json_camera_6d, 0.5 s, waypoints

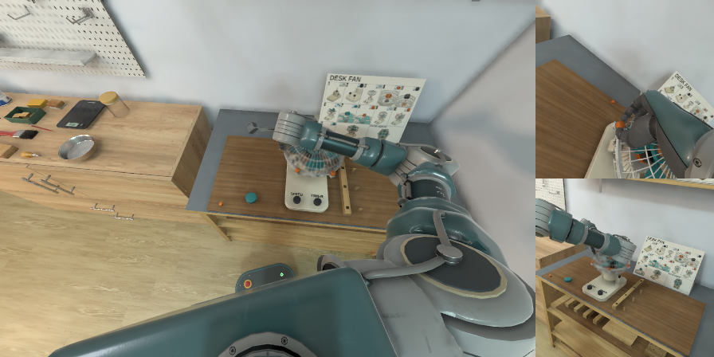R 55 -132 674, 2 44 90, 12 -89 44, 6, tips 15 32 124, 16 62 125, 6 45 63, -10 43 56, -22 42 51. Base. Head -14 60. Camera 724, 0 -49 -87
{"arm": {"position": [0.055, -0.132, 0.674], "rotation": [-0.993, -0.096, 0.072, 0.118, -0.891, 0.438], "gripper": 0.006, "thumb": [0.015, 0.032, 0.124], "index": [0.016, 0.062, 0.125], "middle": [0.006, 0.045, 0.063], "ring": [-0.010, 0.043, 0.056], "little": [-0.022, 0.042, 0.051]}, "base": [0.000, 0.000, 0.000], "head": [-0.236, 1.052]}

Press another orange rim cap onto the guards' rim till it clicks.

{"arm": {"position": [0.054, -0.139, 0.665], "rotation": [-0.993, -0.094, 0.075, 0.119, -0.869, 0.480], "gripper": 0.010, "thumb": [0.015, 0.030, 0.124], "index": [0.015, 0.064, 0.125], "middle": [0.006, 0.044, 0.070], "ring": [-0.010, 0.041, 0.061], "little": [-0.021, 0.039, 0.056]}, "base": [0.000, 0.000, 0.000], "head": [-0.235, 1.052]}
